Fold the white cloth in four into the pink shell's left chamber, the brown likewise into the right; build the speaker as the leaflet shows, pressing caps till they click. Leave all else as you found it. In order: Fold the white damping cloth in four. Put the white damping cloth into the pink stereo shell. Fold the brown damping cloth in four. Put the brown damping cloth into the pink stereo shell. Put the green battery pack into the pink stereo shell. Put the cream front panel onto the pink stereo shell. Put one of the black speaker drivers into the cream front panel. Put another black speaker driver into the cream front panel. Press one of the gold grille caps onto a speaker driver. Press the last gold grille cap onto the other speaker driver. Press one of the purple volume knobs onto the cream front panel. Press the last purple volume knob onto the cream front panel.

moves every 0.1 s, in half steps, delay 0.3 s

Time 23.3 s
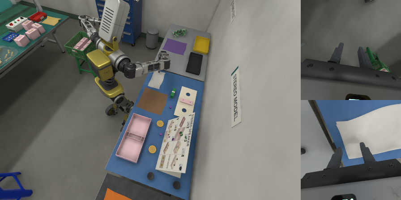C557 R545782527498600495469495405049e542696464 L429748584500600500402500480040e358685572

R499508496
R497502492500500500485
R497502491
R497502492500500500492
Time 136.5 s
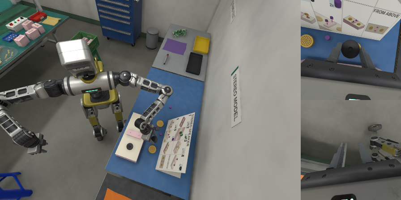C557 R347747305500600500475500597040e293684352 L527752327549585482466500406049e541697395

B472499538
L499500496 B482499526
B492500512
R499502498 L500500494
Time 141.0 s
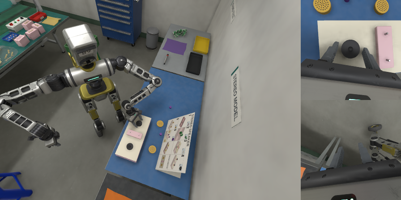C557 R364747315500600500453500588040e300685349 L497769364545585472447500415066e525711427

hold
L503470501501500502500
L509442501501500504503e513466506
L532434507505500509500e520452527
L556442514512500517505e525448552
L575464518515500524500
L588490519517500528504
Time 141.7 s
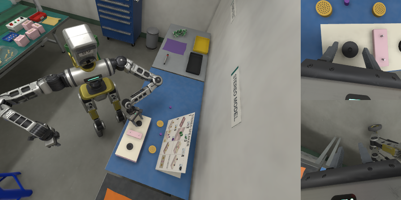C557 R364747315500600500453500588040e300685349 L498763364544585472447500415069e526707428

L590514518517500528500
L586532520516500526503
L580548520517500524500
L575560518515500522503
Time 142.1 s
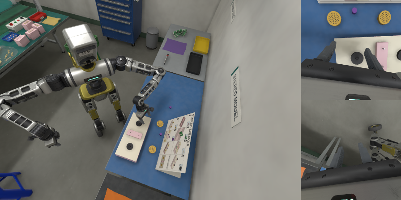C557 R364747315500600500453500588040e300685349 L514755368529594482447500415078e531698442

L567570514514500521500
L558572513511500517500
L539570509507500512500
L519564506504500505500
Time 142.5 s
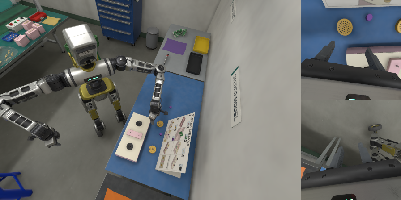C557 R364747315500600500453500588040e300685349 L532765372510599494447500415084e531699446

L507538502
hold
L500500500
hold
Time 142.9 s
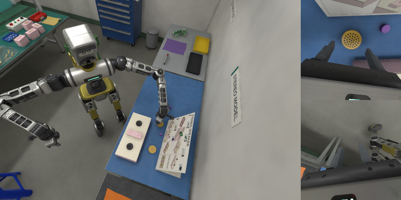C557 R364747315500600500453500588040e300685349 L541780374500600500447500415084e530704442

L500502500
L506514494e499502485
L513524489500500500488e497504480
L510524492
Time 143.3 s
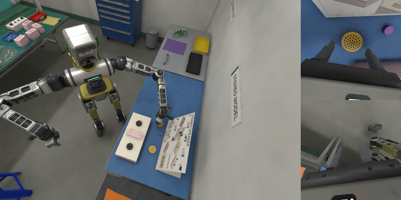C557 R364747315500600500453500588040e300685349 L541782374500600500447500415084e529705442

L504516499
L500508500
hold
hold
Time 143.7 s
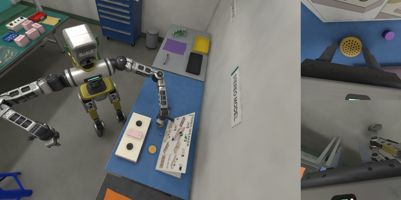C557 R364747315500600500453500588040e300685349 L543786372500600500447500415072e529706439

L500500500500500500472
hold
hold
hold
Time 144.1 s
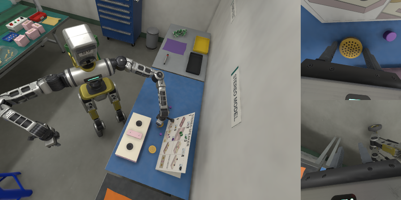C557 R364747315500600500453500588040e300685349 L543787372500600500447500415072e529706438

L500498500
L500490500
L500478500
L500460500
L500450500
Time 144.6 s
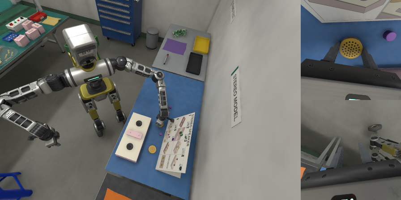C557 R364747315500600500453500588040e300685349 L543787372500600500447500415059e529706438

L500464500
L500488500
hold
hold
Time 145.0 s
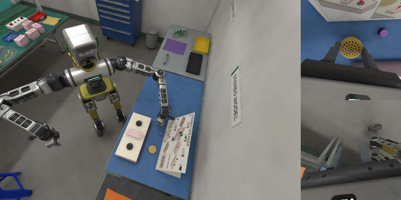C557 R364747315500600500453500588040e300685349 L543779372500600500447500415059e530703440

L490472497500498500500
L477442496500494500500
L457426492500486500500
L436426489501478502500
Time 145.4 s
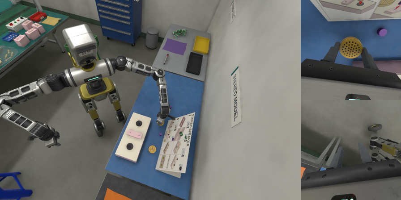C557 R364747315500600500453500588040e300685349 L542777372500600500447500415059e530703441

L421434488503474501500
L412444485500472500500e502484487
L405462484500470500500e499490475
L400480483501468502500e496502465
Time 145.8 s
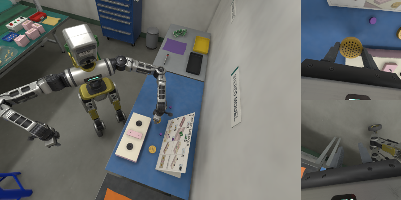C557 R364747315500600500453500588040e300685349 L531761370500600500459500409059e531699442

L400504481501466502500e492510456
L405526484501468502500e488522455
L432544489500476500500e488528466
L461552493500486500500
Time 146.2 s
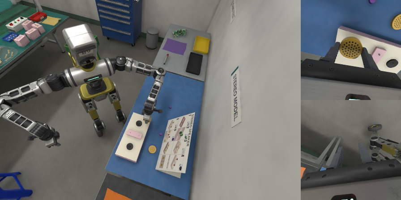C557 R364747315500600500453500588040e300685349 L510754367500600500481500402059e531697437

L482536498
L496512499
hold
hold
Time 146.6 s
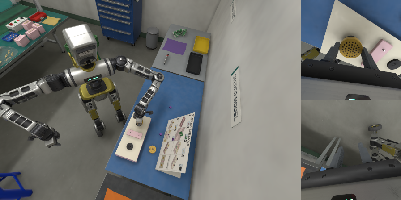C557 R364747315500600500453500588040e300685349 L497763364500600501496501400059e528702429

L500512500
L498524501
L498524501
L500520500
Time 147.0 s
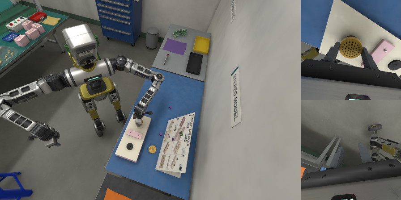C557 R364747315500600500453500588040e300685349 L497764364500600500496500400059e528703429

L500518500
L500514500
L500508500
L500504500
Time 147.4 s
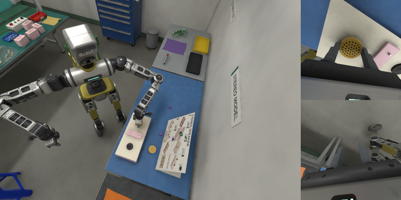C557 R364747315500600500453500588040e300685349 L496769364500600500496500400059e527705429

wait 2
L500508500
L500514500
L500518500
L500520500
L500522500
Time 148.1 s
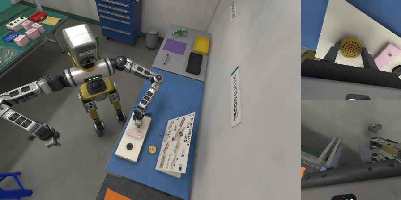C557 R364747315500600500453500588040e300685349 L496770364500600500496500400059e527706429

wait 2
L501510502
L501502502501498502516
L500500500
hold
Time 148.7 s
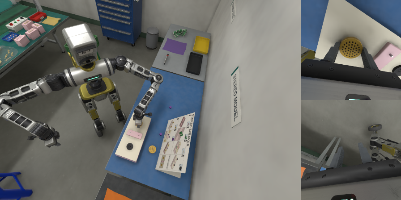C557 R364747316500600500453500588040e300685349 L496770364500600500496500400059e527706429

L500498500
hold
hold
hold
L501472497499502498500
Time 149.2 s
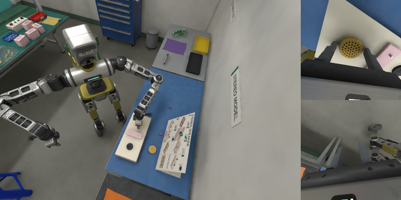C557 R364747315500600500453500588040e300685349 L496771364500600500497500400075e527706429

L507446489
L523446464501506496500
L538462440502510493503e491476452
L549484423499510492500
L551502418498512490503
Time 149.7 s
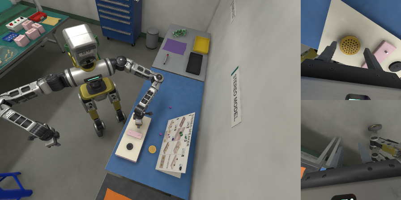C557 R364747315500600500453500588040e300685349 L497764363501600499496500400075e528704429

L550516416497512486500
L550524414496512482500
L548534416496514478500
L547542419495514474503
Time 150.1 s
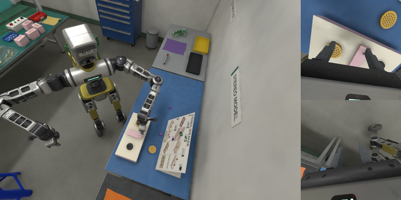C557 R364747315500600500453500588040e300684349 L507760348506600500488500401081e524701417

L547550423493514475500e451512441
L540556430492514477500e447518449
L529558451494510483500e452526462
L513560476497506491500e463526475
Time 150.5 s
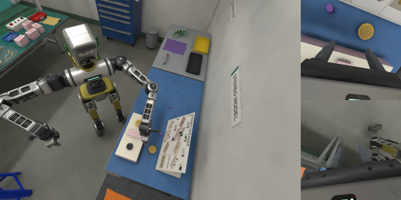C557 R364747315500600500453500588040e300684349 L516766332519598497479501402084e515703402

L505538492e482518492
L501514497
hold
hold
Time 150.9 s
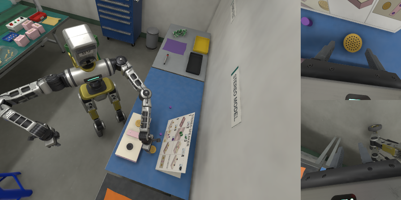C557 R364747315500600500453500588040e300685349 L524779319532594491471501404084e504707393

hold
L501500502
L506508498
L513520489
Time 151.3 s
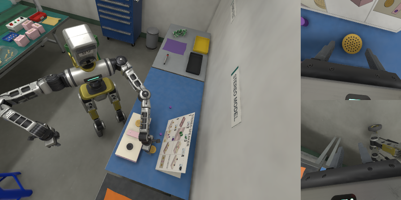C557 R364747315500600500453500588040e300685349 L524781318532594490471500404084e504708393

L510526488500500500488
L504522494
L502512499
L501504502
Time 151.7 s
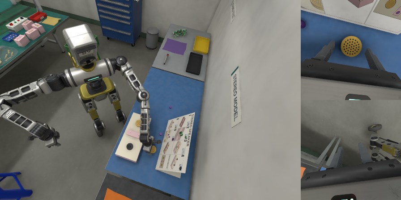C557 R364747315500600500453500588040e300685349 L526784317532594490471500404084e501710391

hold
hold
L500500500500500500472
hold
